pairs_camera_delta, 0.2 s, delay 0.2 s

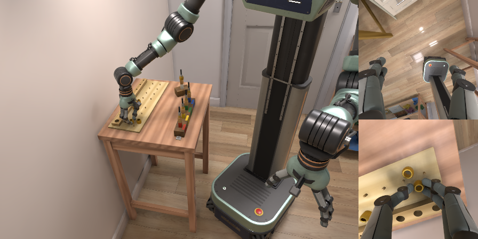R -233 -1 1292, 4 78 62, -57 53 -63, 16, tips 0 -18 146, 12 16 147, -12 15 148. L 292 200 661, 6 76 65, -72 -42 56, 126, tips 0 75 145, 12 -74 147, -12 -74 147. Base. Camera 850, -6 -76 -65

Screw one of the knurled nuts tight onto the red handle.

R: position x=+0 y=+0 z=+0 grip=-16 thumb thumb_x=+0 thumb_y=+9 thumb_z=-4 index index_x=+0 index_y=-3 index_z=-3 middle middle_x=+0 middle_y=-6 middle_z=-3 | L: position x=+0 y=+0 z=+0 | base forward=+0 left=+0 turn_left=+0.0
